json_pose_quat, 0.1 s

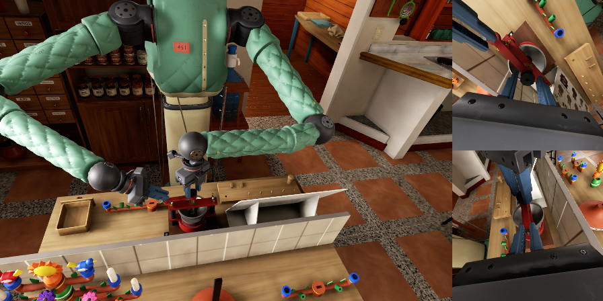R 635 -154 255, 0 82 -57, 100 0 0, 10. L 633 -56 260, 0 0 -100, -58 82 0, 38. Base. Camera 1236 -127 975, -73 21 -65, 21 97 9
{"right": {"position": [0.635, -0.154, 0.255], "rotation": [0.326, -0.627, -0.626, -0.328], "gripper": 0.010}, "left": {"position": [0.633, -0.056, 0.260], "rotation": [0.002, 0.302, -0.953, -0.001], "gripper": 0.038}, "base": [0.000, 0.000, 0.000]}

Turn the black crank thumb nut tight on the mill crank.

{"right": {"rotation": [0.326, -0.628, -0.626, -0.328]}, "left": {"rotation": [0.001, 0.323, -0.946, -0.001]}}
